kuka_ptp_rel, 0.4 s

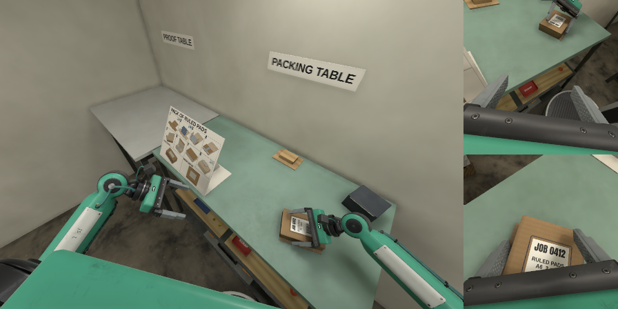R joints 10 49 -34 113 84 -57 97, 446 -163 940, 8 75 -66, 92 21 35, 100. L joints -13 40 12 133 -91 80 -46, 390 241 1086, 23 -78 -58, -96 -28 1, 100. Torso joints 796. Base. Camera 133 17 1592, 71 15 -69, 21 -98 0

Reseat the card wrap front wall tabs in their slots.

R: PTP_REL {A1 6.18, A2 -3.56, A3 -0.39, A4 -7.85, A5 2.43, A6 -3.85, A7 -3.14}
R: GRIP(99.8)
